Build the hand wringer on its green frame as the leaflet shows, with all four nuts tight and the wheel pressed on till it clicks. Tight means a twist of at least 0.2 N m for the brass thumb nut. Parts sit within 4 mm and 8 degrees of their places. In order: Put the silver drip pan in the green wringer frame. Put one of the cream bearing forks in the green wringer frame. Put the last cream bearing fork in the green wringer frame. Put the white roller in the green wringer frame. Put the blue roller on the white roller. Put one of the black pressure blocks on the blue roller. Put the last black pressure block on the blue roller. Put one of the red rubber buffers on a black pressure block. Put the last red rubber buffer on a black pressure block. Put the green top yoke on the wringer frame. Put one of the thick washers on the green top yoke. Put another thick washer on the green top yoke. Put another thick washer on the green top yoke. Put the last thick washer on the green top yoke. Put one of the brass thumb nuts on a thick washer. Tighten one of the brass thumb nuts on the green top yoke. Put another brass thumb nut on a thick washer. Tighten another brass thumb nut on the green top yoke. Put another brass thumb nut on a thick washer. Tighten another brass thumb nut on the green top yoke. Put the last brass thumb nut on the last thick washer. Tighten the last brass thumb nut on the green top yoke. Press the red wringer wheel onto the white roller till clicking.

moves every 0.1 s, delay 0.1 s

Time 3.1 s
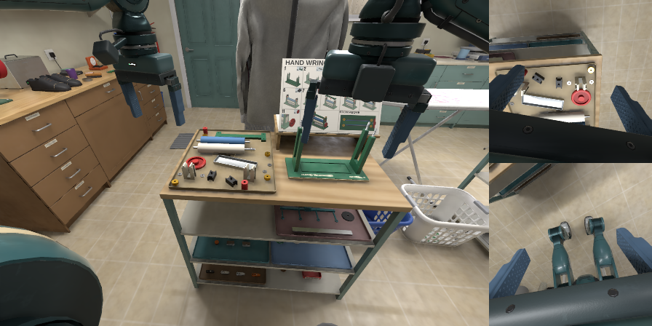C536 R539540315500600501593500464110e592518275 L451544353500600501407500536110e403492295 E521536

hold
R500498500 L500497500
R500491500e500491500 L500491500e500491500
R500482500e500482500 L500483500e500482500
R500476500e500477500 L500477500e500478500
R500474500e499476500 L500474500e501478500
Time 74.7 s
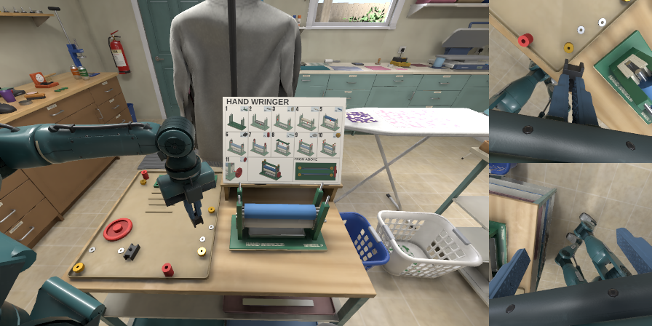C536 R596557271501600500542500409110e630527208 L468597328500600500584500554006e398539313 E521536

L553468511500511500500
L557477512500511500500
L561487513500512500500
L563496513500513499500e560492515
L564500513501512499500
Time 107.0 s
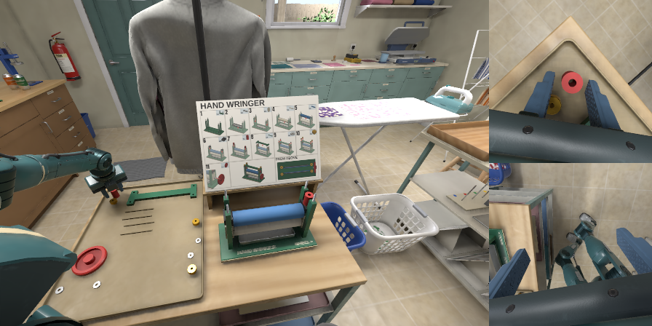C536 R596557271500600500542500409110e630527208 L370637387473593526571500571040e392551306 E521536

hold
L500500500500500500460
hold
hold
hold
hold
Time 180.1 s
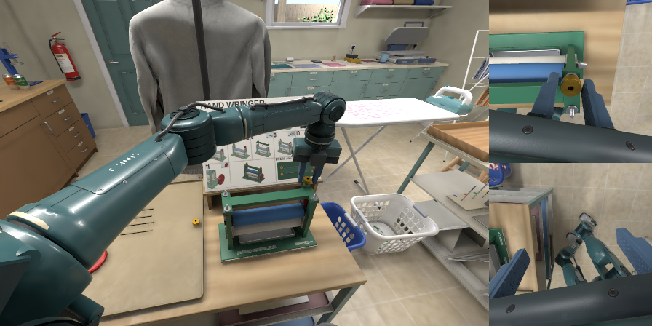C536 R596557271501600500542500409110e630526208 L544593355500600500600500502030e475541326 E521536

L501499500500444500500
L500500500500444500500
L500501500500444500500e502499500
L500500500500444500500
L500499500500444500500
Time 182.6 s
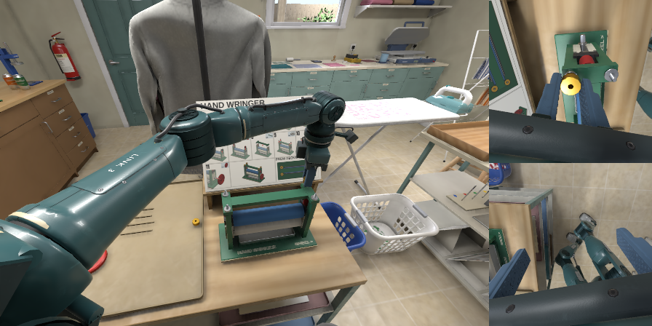C536 R596557271500600500542500409110e630526208 L544593355500600500485500401024e475541326 E521536

L501500501500554499500
L501500501500556500500
L501500501500556500500e501498500
L500500500500556500500
L500500500500556500500
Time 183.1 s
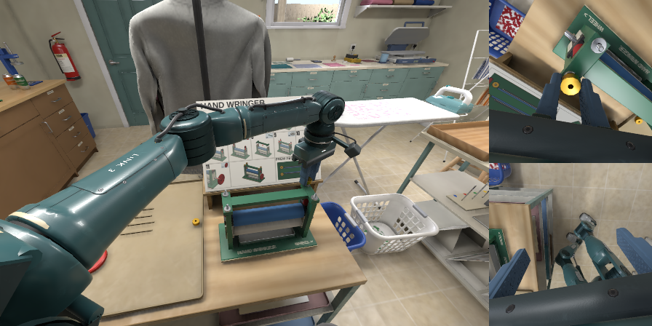C536 R597557271500600500542500409110e630526208 L544593355501600500412501452024e475541326 E521536

L500500500500556500500
Re500501500 L500500500500556500500e502498499
L500500500500556500500
L500500500500556500500
L500500500500556500500
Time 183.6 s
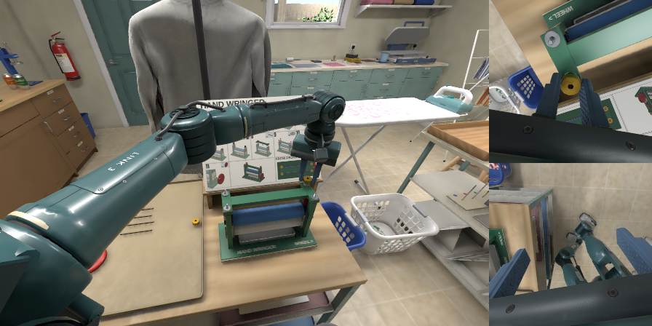C536 R596557271500600500542500409110e630526208 L544593355500600499416501554024e475540326 E521536

Re500500500 L500500500500556500500e502497499
L499500500500556501500
L499500501500556500500
L499500501500556500500
Re500500499 L499500501500556501500e501498500
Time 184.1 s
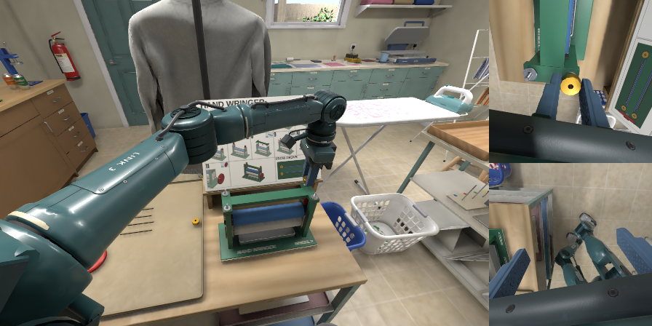C536 R596557271500600500542500409110e630526208 L544593355500600499506501600024e475540326 E521536

L499500501500556501500
L499500501500556500500
L499500501500556500500
L499500501500556500500e500497500
L499500502500556500500
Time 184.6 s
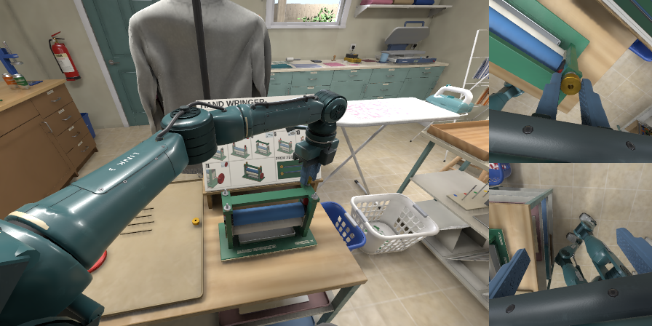C536 R596556271500600500542500409110e630526208 L544593355499600500590501544024e475540326 E521536

L500500502500556500500
L500500502500556500500
Re500500499 L500500502500556500500e499498500
L500500502501554500500
L500500502501536500500
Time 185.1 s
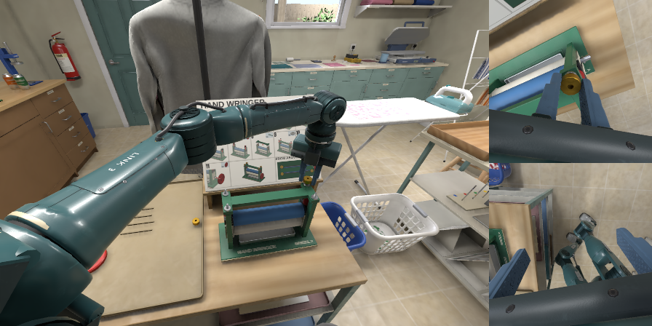C536 R596557271500600500542500409110e630526208 L544593355500600500588500452024e475540326 E521536

L500500501500514500500
L500500501500503500500
hold
hold
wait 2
L500500501500499499515
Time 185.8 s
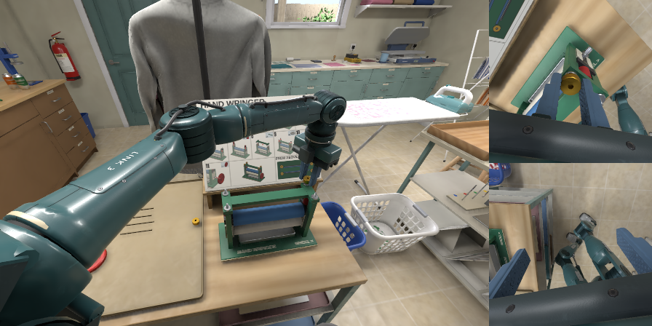C536 R596556271500600500542500409110e630525208 L544593355500600501559501419024e475540326 E521536

L500500501500499499506
hold
L501500500500500500500
L501500500500493500500
L500500500500472500500
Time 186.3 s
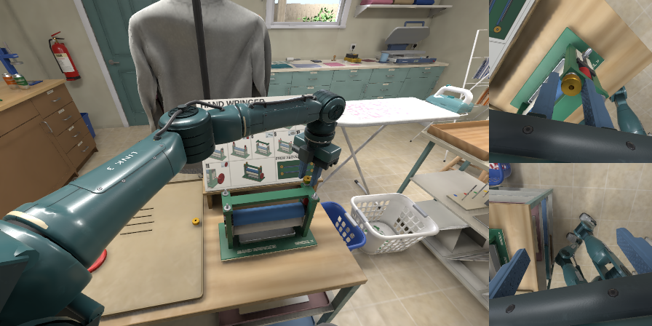C536 R596556271500600500542500409110e630525208 L544593355500600501560500420030e474540326 E521536

L500500500500453500500e502499500
Re501503501 L500500500500446501500
L500500499500444501500
L500501499500444500500e501500499
L500500500501444500500
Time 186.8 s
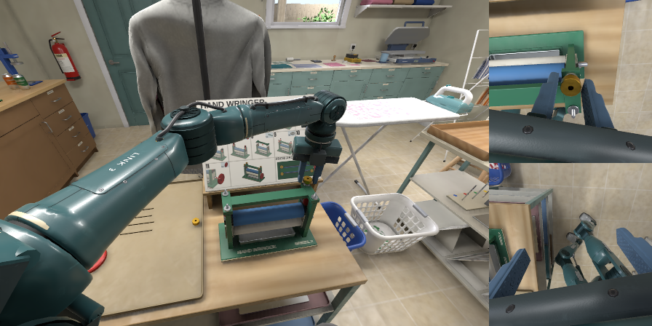C536 R596557271500600500542500409110e630526208 L544593355499600500599501487030e475540326 E521536

L500499500501444500500
Re500501500 L501500500500445500500e501499499
L501500500500445500500
L500500500500444500500
L499500500500444500500
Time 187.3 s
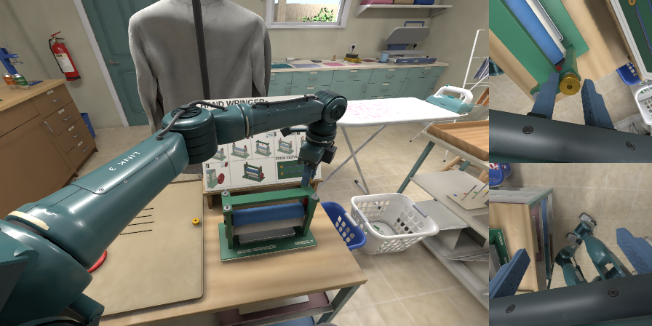C536 R596557271500600500542500409110e630526208 L545593355499600500551500586030e476540326 E521536

L499500500500444500500e499499501
L500500500500444500500
L500500500500444500500
L500500500500444500500e499500501
L500500501500444500500
